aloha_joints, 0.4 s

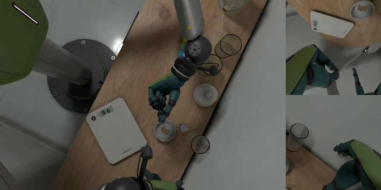R joints 55 42 -44 104 43 -87 41, 605 -227 233, 0 0 -100, 100 0 0, 96, tips 15 -12 123, 21 106 124, 4 106 125, -13 107 122, -28 104 102. L joints 79 34 -90 88 -37 51 -38, 535 -56 258, 15 -99 7, 56 14 82, 0, tips 15 -41 124, 17 -52 125, 7 -45 63, -10 -43 56, -22 -42 51. Camera 470 -39 976, -2 4 -100, 93 36 0
[1.376, 0.593, -1.577, 1.532, -0.646, 0.889, -0.660, 0.00, 0.015, -0.041, 0.124, 0.017, -0.052, 0.125, 0.007, -0.045, 0.063, -0.010, -0.043, 0.056, -0.022, -0.042, 0.051, 0.960, 0.736, -0.768, 1.814, 0.742, -1.526, 0.722, 1.00, 0.015, -0.012, 0.123, 0.021, 0.106, 0.124, 0.004, 0.106, 0.125, -0.013, 0.107, 0.122, -0.028, 0.104, 0.102]

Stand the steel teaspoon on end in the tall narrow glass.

[1.363, 0.585, -1.547, 1.509, -0.502, 0.770, -0.532, 0.00, 0.019, -0.070, 0.109, 0.022, -0.024, 0.109, 0.007, -0.045, 0.063, -0.010, -0.043, 0.056, -0.021, -0.041, 0.051, 0.960, 0.736, -0.768, 1.813, 0.742, -1.526, 0.722, 1.00, 0.015, -0.012, 0.123, 0.021, 0.106, 0.124, 0.004, 0.106, 0.125, -0.013, 0.107, 0.122, -0.028, 0.104, 0.102]
